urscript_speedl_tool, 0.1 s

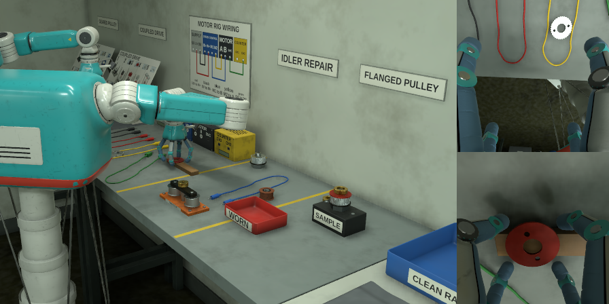R -181 628 1805, 1 100 0, -17 0 -98, 69, tips 0 -41 123, 41 0 123, 0 41 123, -41 0 123. L -486 438 1924, 0 100 0, 99 0 -13, 126, tips 0 73 123, 73 0 123, 0 -73 123, -73 0 123. Base. Camera 649, 0 32 95, 100 -1 0

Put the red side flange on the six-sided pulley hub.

speedl(in_tool([0.000, 0.000, 0.000, 0.00, 0.00, 0.00]), a=5) # right
rq_move(129) # right
set_thumb([0.000, 0.052, 0.000]) # right
set_index([-0.053, 0.000, 0.000]) # right
set_middle([0.000, -0.059, 0.000]) # right
set_ring([0.053, 0.000, 0.000]) # right
speedl(in_tool([0.000, 0.000, 0.000, 0.00, 0.00, 0.00]), a=5) # left
rq_move(0) # left
set_thumb([0.000, 0.000, 0.000]) # left
set_index([0.000, 0.000, 0.000]) # left
set_middle([0.000, 0.000, 0.000]) # left
set_ring([0.000, 0.000, 0.000]) # left
set_base([0.000, 0.000, 0.00])
